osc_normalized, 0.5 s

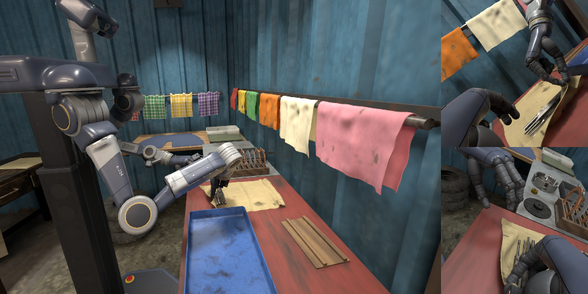R 415 -60 874, -25 3 -97, 11 99 1, 0, tips 16 42 123, 17 55 124, 7 45 63, -11 43 56, -22 42 51. L 343 88 886, 54 -22 -81, -75 30 -58, 57, tips 15 -12 124, 23 -83 125, 6 -83 125, -11 -40 66, -21 -39 60. Base. Camera 384 -801 1290, 9 95 -29, 99 -11 -5

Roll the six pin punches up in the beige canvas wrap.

[-0.001, -0.001, -0.003, 0.000, 0.000, 0.000, 1.00, 0.000, 0.000, 0.000, 0.000, 0.000, 0.000, 0.000, 0.000, 0.000, 0.000, 0.000, 0.000, 0.000, 0.000, 0.000, 0.047, -0.062, -0.096, -0.052, -0.134, 0.017, 0.15, 0.000, -0.032, 0.000, 0.000, 0.048, 0.000, 0.000, 0.049, 0.000, 0.000, 0.000, 0.000, 0.000, 0.000, 0.000, 0.000, 0.000, 0.000]
